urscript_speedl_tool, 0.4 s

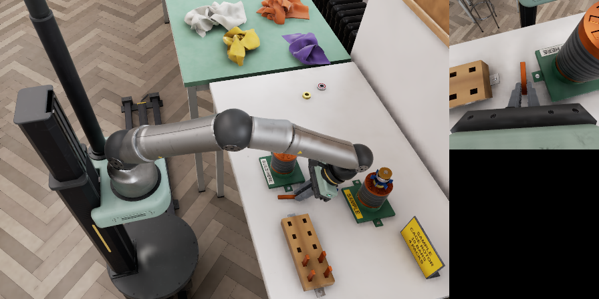R 226 960 570, -57 82 -2, -3 0 100, 11. Base. Camera 976, 0 79 61, 100 0 0

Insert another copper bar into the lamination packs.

speedl(in_tool([0.027, 0.000, -0.039, 0.00, -0.01, 0.00]), a=5)
rq_move(255)
set_base([0.000, 0.000, 0.000])
